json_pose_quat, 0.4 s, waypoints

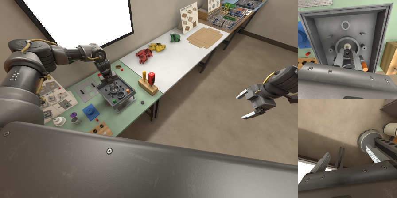R 420 -440 1127, 0 0 -100, -100 6 0, 110. L 559 358 978, 0 0 -100, 59 -81 0, 22. Base. Camera 118 10 1592, 51 8 -86, 15 -99 0
{"right": {"position": [0.420, -0.440, 1.127], "rotation": [0.002, 0.684, -0.729, -0.001], "gripper": 0.110}, "left": {"position": [0.559, 0.358, 0.978], "rotation": [0.001, -0.951, -0.310, 0.000], "gripper": 0.022}, "base": [0.000, 0.000, 0.000]}

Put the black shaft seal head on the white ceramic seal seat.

{"right": {"position": [0.419, -0.440, 1.128]}, "left": {"position": [0.559, 0.358, 0.946], "rotation": [0.001, -0.951, -0.310, -0.001], "gripper": 0.000}}
